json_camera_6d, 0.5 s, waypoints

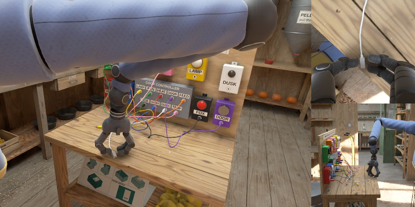R -175 208 875, -15 90 41, 94 1 33, 21, tips 0 -22 159, 15 21 160, -15 21 160. Base. Camera 542, 8 -93 -37
{"arm": {"position": [-0.175, 0.208, 0.875], "rotation": [-0.295, -0.439, 0.849, 0.943, 0.008, 0.332], "gripper": 0.021, "thumb": [0.000, -0.022, 0.159], "index": [0.015, 0.021, 0.160], "middle": [-0.015, 0.021, 0.160]}, "base": [0.000, 0.000, 0.000]}

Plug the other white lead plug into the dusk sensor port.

{"arm": {"position": [-0.176, 0.212, 0.879], "rotation": [-0.294, -0.440, 0.848, 0.944, 0.007, 0.331], "gripper": 0.007, "thumb": [0.000, -0.018, 0.159], "index": [0.015, 0.012, 0.160], "middle": [-0.015, 0.012, 0.160]}, "base": [0.000, 0.000, 0.000]}
